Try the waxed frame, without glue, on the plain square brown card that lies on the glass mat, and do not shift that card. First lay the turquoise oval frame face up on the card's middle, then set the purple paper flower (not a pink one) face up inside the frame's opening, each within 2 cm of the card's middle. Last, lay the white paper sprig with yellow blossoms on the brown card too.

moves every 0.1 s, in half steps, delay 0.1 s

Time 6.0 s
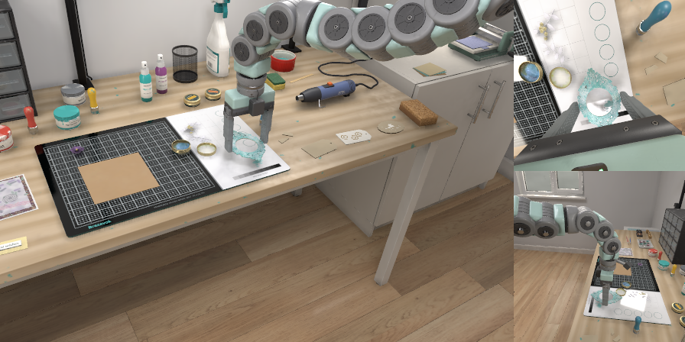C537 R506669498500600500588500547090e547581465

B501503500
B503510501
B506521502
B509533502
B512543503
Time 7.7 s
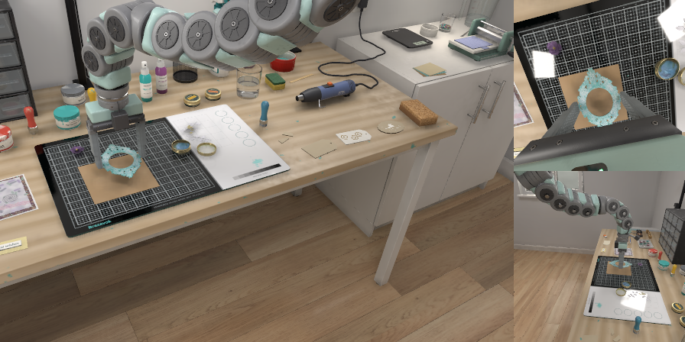C537 R431669474500600500586500551090e474580443

hold
hold
hold
hold
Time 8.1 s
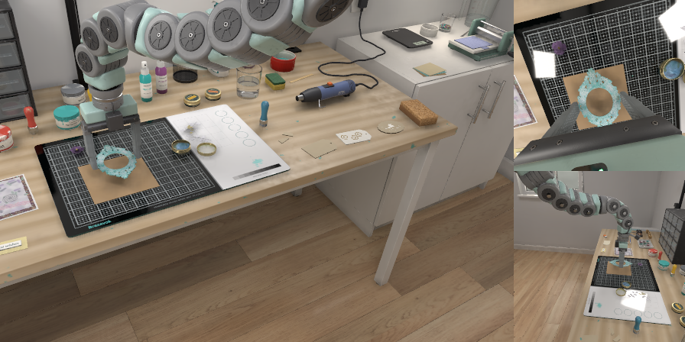C537 R430669474500600500586500551090e472581442

R502518493
R504538489
R504544489
R501538492500500500510
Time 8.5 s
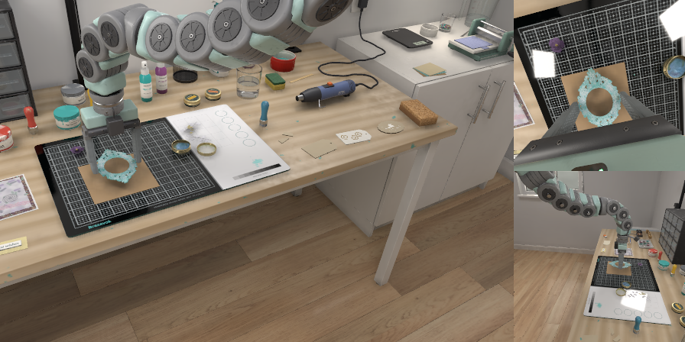C537 R430673473500600500586500550090e473582443

R499522496
hold
hold
hold
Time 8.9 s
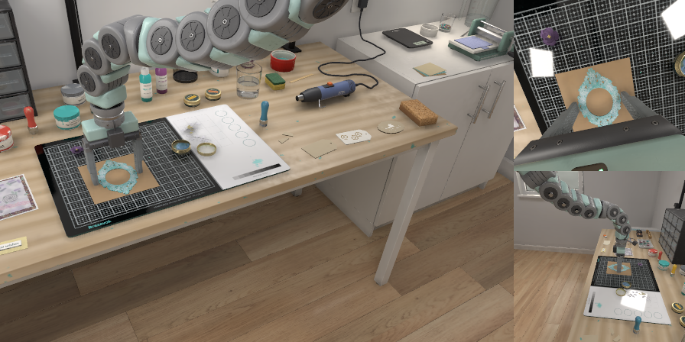C537 R430679472500600500586500551100e473583444

hold
hold
hold
R497480503
R489464509500500500460
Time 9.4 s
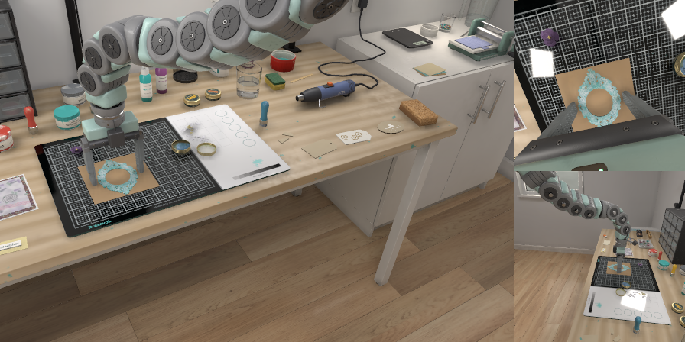C537 R430677472500600500586500550100e473583443

R467470526500500500460
R448484541500500500460e457456573
R448490547e453454580
R460494534498500501460e459454566
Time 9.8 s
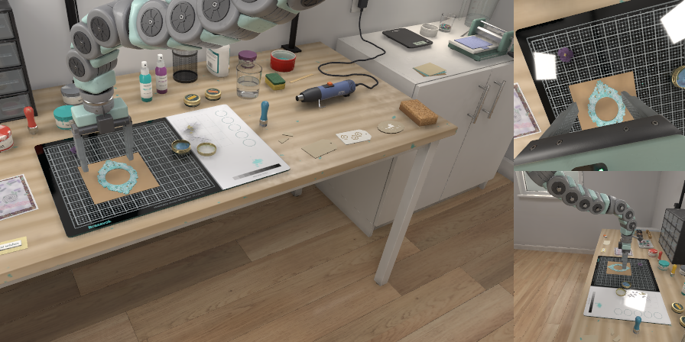C537 R423673478500600501586499550090e468577451

R479498515498500501460
R491498505500500500465
hold
hold
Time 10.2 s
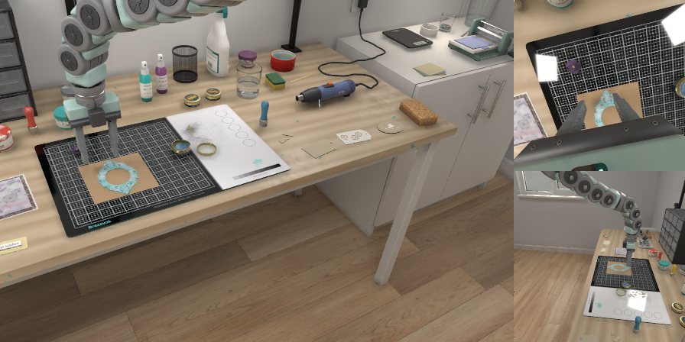C537 R419673481501600500586499550054e461570460

hold
hold
hold
B506503499
B519509498
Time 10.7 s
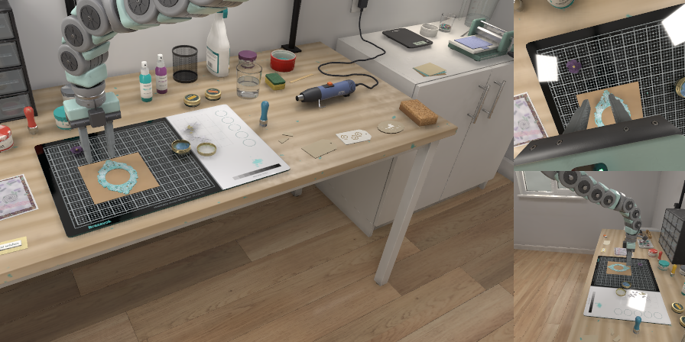C537 R419672481500600500586500550042e461570460

B534515498
B543520497
B545521497
R500500500 B540519497
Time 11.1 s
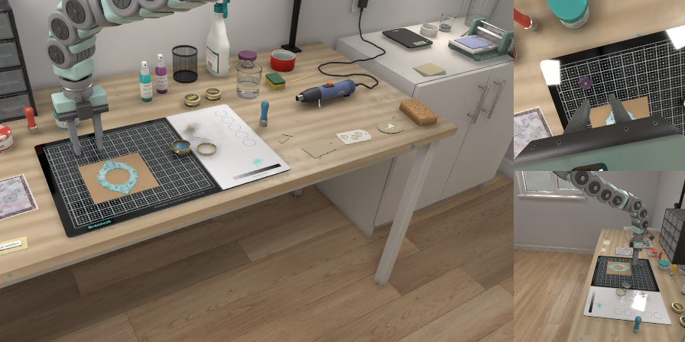C537 R405672492500600500587500550042e446570472

B529513498
B514506499
hold
hold
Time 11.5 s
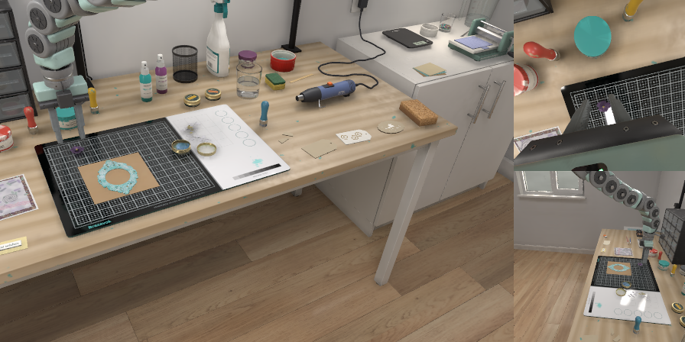C537 R396672499500600500587500549042e438570477

hold
hold
hold
R509510486
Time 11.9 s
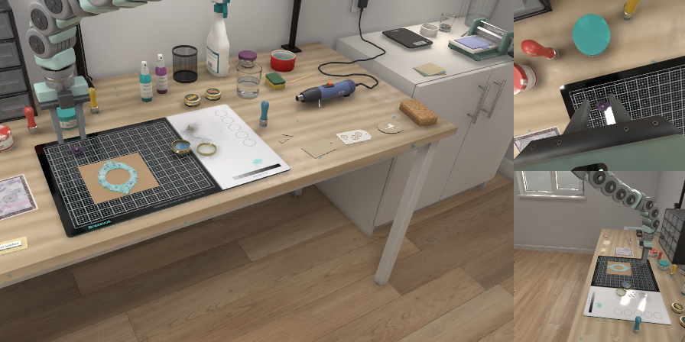C537 R397672499500600500587500549042e439570477

R519520476500500500496
R523532475
R509528492
R500518500
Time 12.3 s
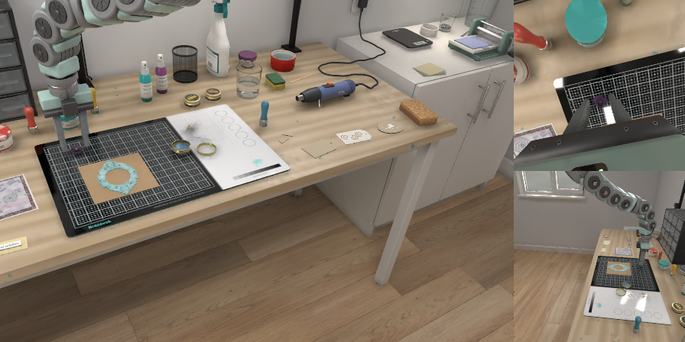C537 R400676495501600500587500549042e442575473

R497506500500500503500
R502500499
R504502499500500500489
hold
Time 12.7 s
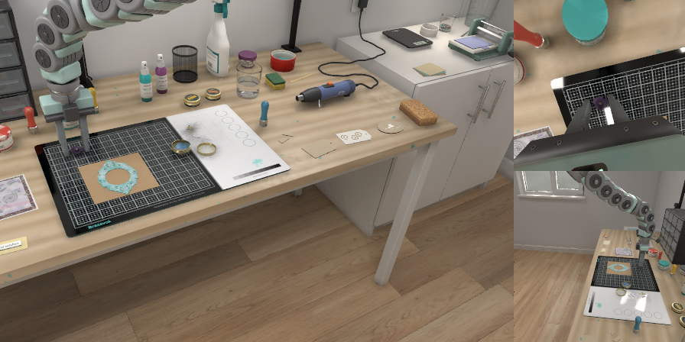C537 R400679495500600500587500549034e442575473

hold
R502500499
hold
hold
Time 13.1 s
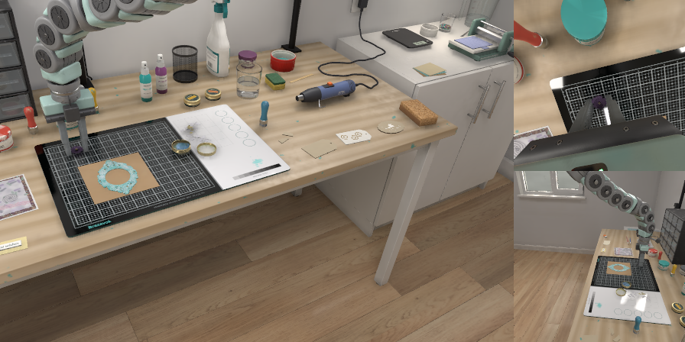C537 R400679495500600500587500549029e442575473

R503482497
R509466492
R529472475e535526437
R545482460
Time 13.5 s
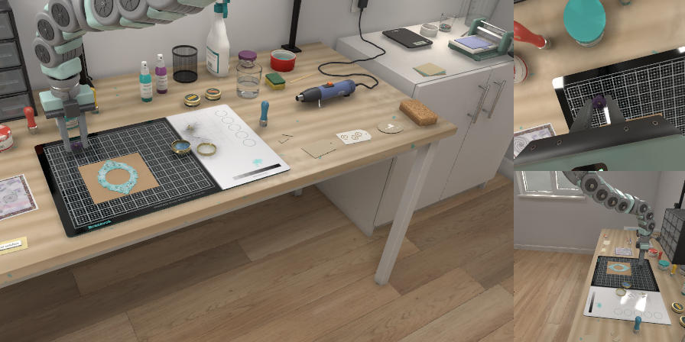C537 R401675494500600500587500549029e444578469

R566492448e542528402
R575498440
R582502436
R584504435
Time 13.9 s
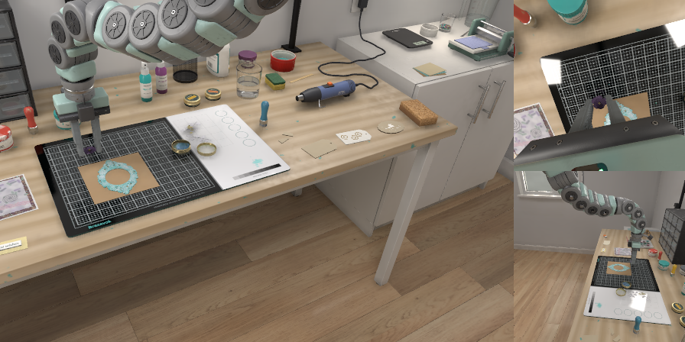C537 R415672483499600500587501549029e457585444

R576508444
R557514458
R534516475
R515514490
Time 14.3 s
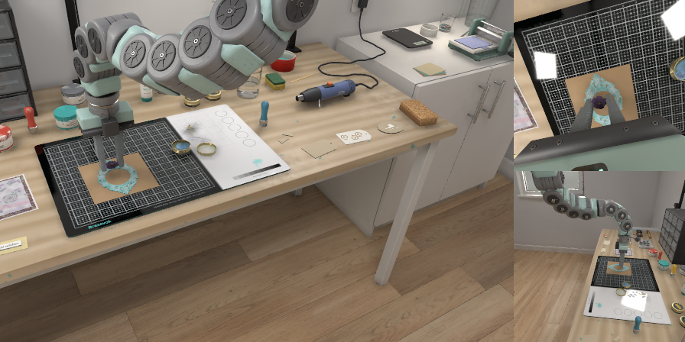C537 R429674472499600500587501549029e466589431

R503508500
hold
R500500500
hold
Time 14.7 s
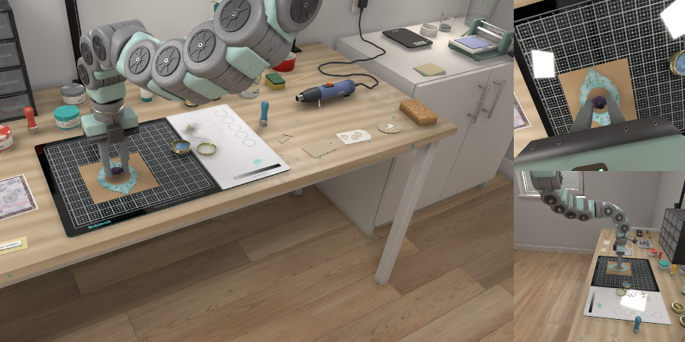C537 R430676471500600500587500549029e466589431

hold
R500510500
R503518500500500500510
hold
R502504499
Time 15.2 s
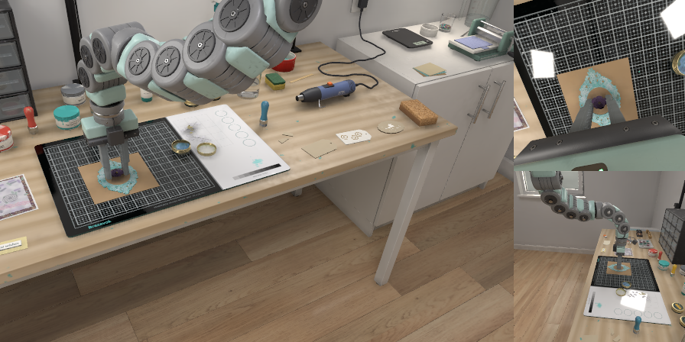C537 R431678472500600500587500549029e466590432

hold
hold
hold
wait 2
R501480502
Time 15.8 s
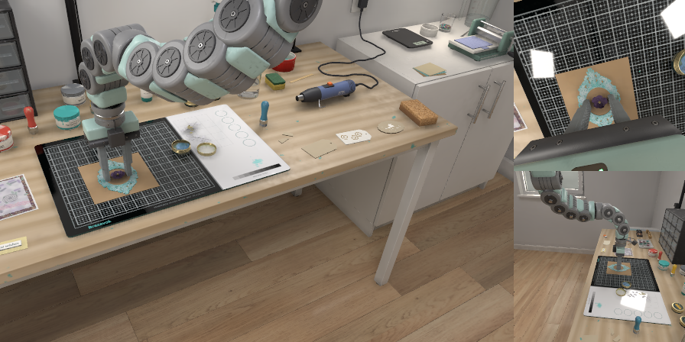C537 R431678471500600500587500549039e466590432

R504462507500502500487
R518458532500510500500
R536468559500518500500
R551480580499522498500
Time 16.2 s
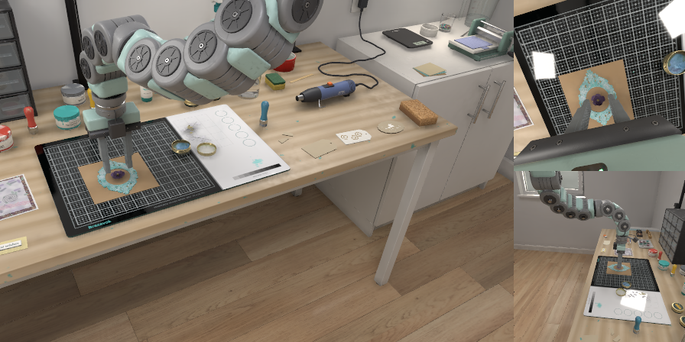C537 R432672474499600500588500547039e466588432

R555494587499524498500
R555500590500526500500
R558500587500526500500
R558500587500526500500
